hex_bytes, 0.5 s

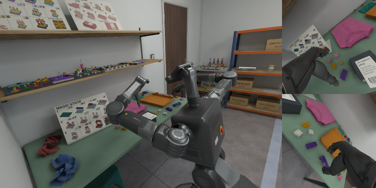R 325 513 1259, 3 99 11, -89 -2 45, 58, tips 15 10 124, 24 83 126, 6 83 125, -10 40 66, -21 39 60. L -97 428 972, 0 100 0, 77 0 -64, 96, tips 15 12 123, 21 -106 124, 4 -106 125, -13 -107 122, -28 -104 102. Base. Camera 648, -3 34 94, 100 9 0

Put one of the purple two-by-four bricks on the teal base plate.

5D67649DB7D46E35DC8AF8018417FA8017C17F77FF7E17FA80180C7FB800800800800800800800800800000800800800800800800800800800800800800800800800800800800
